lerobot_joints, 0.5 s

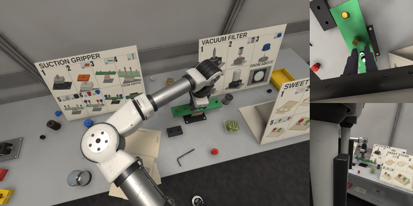R joints -13 95 86 110 84 93 24, 589 -314 96, 0 1 -100, 86 -51 0, 15. Torso joints 604. Base. Camera 445 -16 655, 41 -27 -87, -60 -80 -4
{"j1.pos": -12.9, "j2.pos": 95.4, "j3.pos": 85.6, "j4.pos": 109.6, "j5.pos": 83.7, "j6.pos": 92.9, "j7.pos": 23.6, "grip.pos": 14, "t1.pos": 603.9, "forward.pos": 0.0, "left.pos": 0.0, "turn_left.pos": 0.0}

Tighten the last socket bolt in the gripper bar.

{"j1.pos": -13.1, "j2.pos": 97.9, "j3.pos": 87.2, "j4.pos": 110.4, "j5.pos": 81.8, "j6.pos": 90.3, "j7.pos": -32.6, "grip.pos": 0, "t1.pos": 603.5, "forward.pos": -0.1, "left.pos": 0.1, "turn_left.pos": 0.0}
